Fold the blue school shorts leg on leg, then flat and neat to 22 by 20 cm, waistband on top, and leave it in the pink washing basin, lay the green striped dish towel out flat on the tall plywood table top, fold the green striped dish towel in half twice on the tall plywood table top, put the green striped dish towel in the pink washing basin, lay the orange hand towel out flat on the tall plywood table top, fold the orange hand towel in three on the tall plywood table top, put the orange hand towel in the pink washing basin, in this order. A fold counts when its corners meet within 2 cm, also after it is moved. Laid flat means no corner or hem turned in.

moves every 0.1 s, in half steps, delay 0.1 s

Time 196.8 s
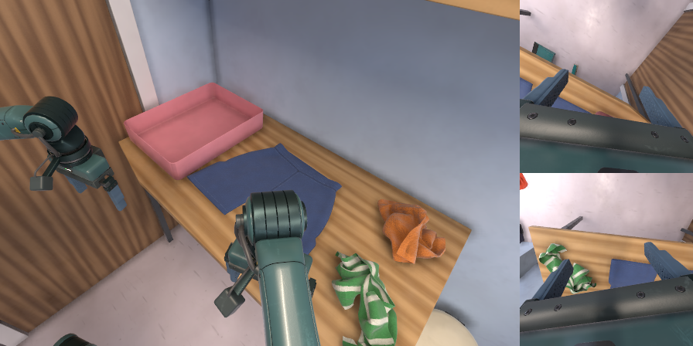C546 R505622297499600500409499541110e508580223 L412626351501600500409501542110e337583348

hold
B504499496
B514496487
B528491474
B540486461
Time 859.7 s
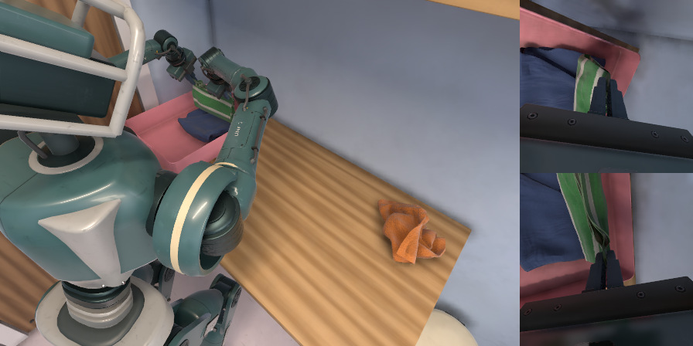C546 R474641485511586551553452570005e500585390 L438640512524587543552452570004e373603434

R495508492498502499500 L494508494500502500500
R495508492 L494508494
R495508492 L493508491
R498506492 L493506491
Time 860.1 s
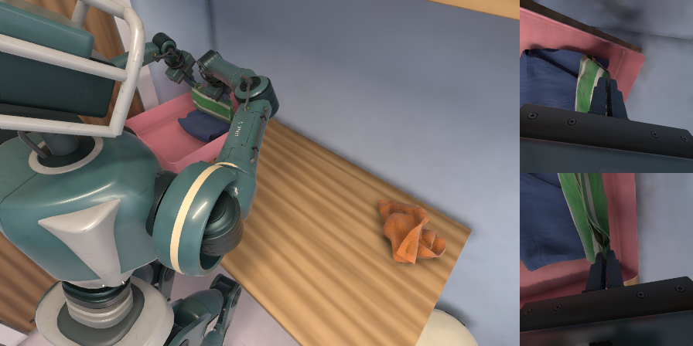C546 R473643483512586550553452570005e500585390 L436641510524587542553451569004e371605433

R495506492 L494508494
R495508492501502498500 L494508494
R495510492 L494508494
R495508492 L494508494
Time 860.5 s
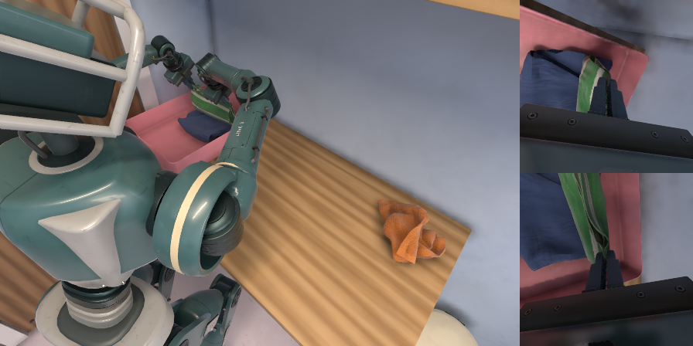C546 R472645482513585550553451569005e501584390 L435643509524587542553451569004e368606433

R495508492 L494508494
R495508492 L496508495
R495508492 L496508495502500501500
R495508492 L494508494
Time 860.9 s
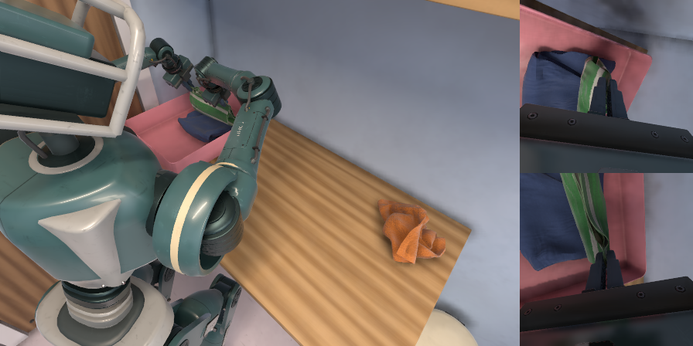C546 R470646480513585550553451569005e502585390 L434645507524587543553451569004e367607433

R495508492 L492508493
R495508492499500497500 L494508494500500500500
R495508492 L496508495
R495508492 L494508494
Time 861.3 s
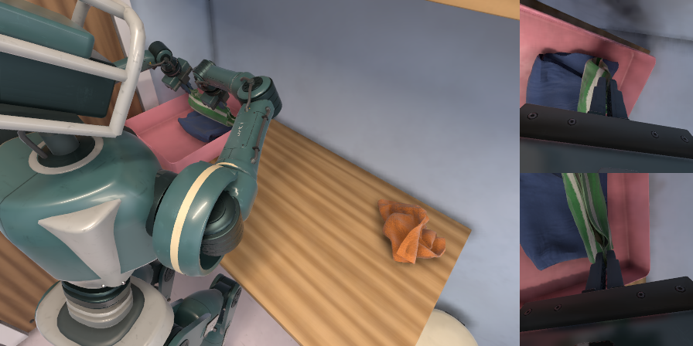C546 R469648479514585550553451569005e502585390 L433646506524587543553451569004e364608432

R495508492500502500500 L494508494500500500500
R495508492 L494508494
R494508494 L494508494
R494508494 L494508494
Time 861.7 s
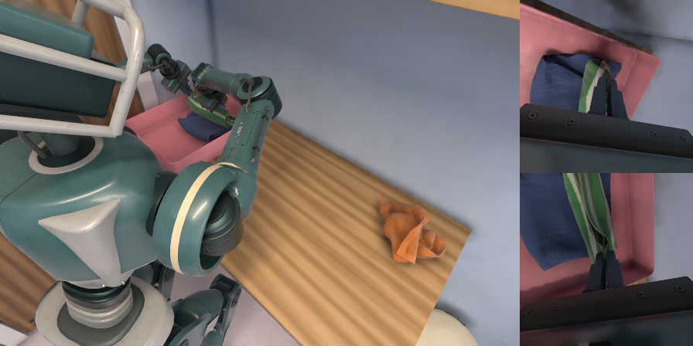C546 R468650478514585550554451568005e502585390 L432648505525587543553451569004e362609432

R495508492 L494508494500502500500
R495508492 L494508494
R495508492 L494508494
R495508492498502499500 L494508494
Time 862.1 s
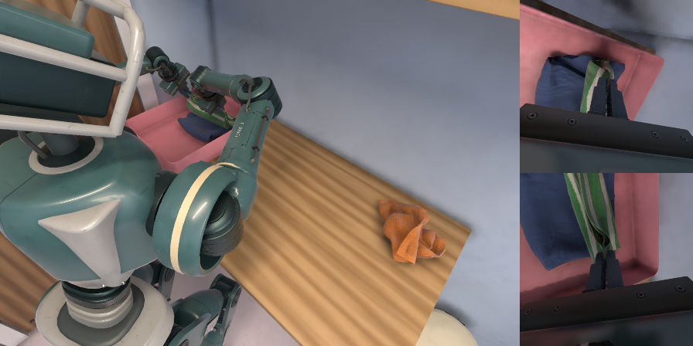C546 R467651476514585550554451568005e502585390 L431650503525587543554451568004e360610431

R497508493 L494508494
R497508493 L494508494
R495510492501500498500 L496508495
R495508492 L494508494
